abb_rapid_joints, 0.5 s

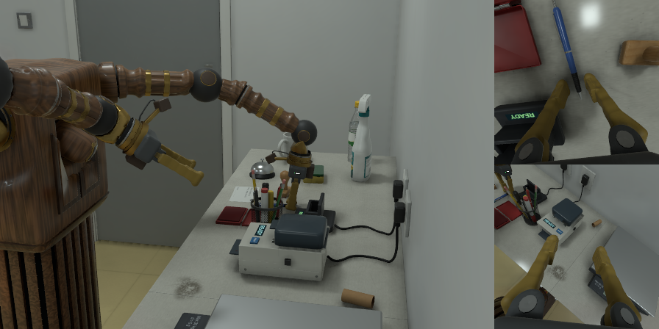R joints 128 44 57 143 42 53 93, 432 -89 276, 71 38 -59, 48 -88 0, 60. L joints 92 30 34 40 -41 -68 1, 565 422 16, -14 -2 -99, -10 100 0, 27. Torso joints 505. Camera 776 -1144 655, -20 93 -32, 98 21 -1
T_ROB_R: MoveAbsJ [128.3,43.8,57.5,143.0,41.9,53.4,93.4], vmax, fine, tool0;
T_ROB_R: g_MoveTo 60.3;
T_ROB_L: MoveAbsJ [92.4,29.6,33.7,39.6,-40.8,-67.8,0.6], vmax, fine, tool0;
T_ROB_L: g_MoveTo 26.6;
Set_torso [504.7];

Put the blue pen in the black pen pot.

T_ROB_R: MoveAbsJ [128.3,43.7,57.5,142.9,42.0,53.4,93.4], vmax, fine, tool0;
T_ROB_L: MoveAbsJ [91.2,29.1,34.2,37.7,-40.3,-68.7,-0.3], vmax, fine, tool0;
T_ROB_L: g_MoveTo 7.1;
